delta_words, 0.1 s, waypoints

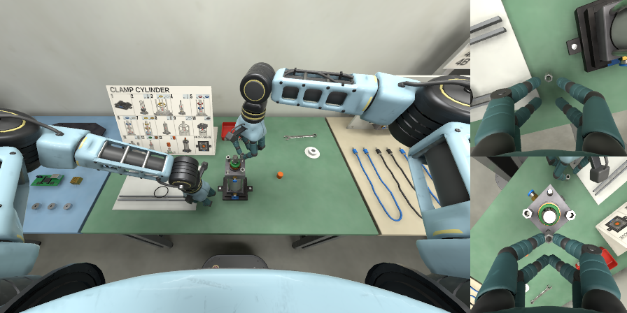R 37 411 317, -6 100 -6, -73 0 68, 7, tips 19 -11 130, 19 12 130, -19 5 128, -19 -5 128. L -124 579 225, 3 100 9, 95 0 -31, 22, tips 18 20 131, 19 -19 131, -19 -19 131, -19 19 131. Base. Head 0 54. Camera 622, 0 81 58, 100 0 0

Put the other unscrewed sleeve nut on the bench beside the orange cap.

R up 5 near 1 tipaway 0 close 7t500515493i500478489m500484491r500516491 L right 0 close 1t500500499i500500500m500500500r500500500 B500500500 E500499
